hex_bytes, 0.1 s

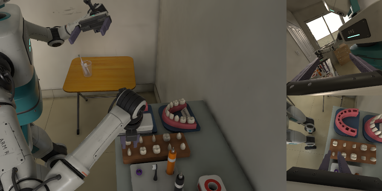R -38 613 536, -5 95 31, 99 0 15, 28. L -218 360 869, -6 7 -100, -95 31 8, 128. Base. Camera 690, 1 60 80, 100 -2 0

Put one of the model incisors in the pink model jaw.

7EB7FF83E800800800C8A800800800800800800000800800800
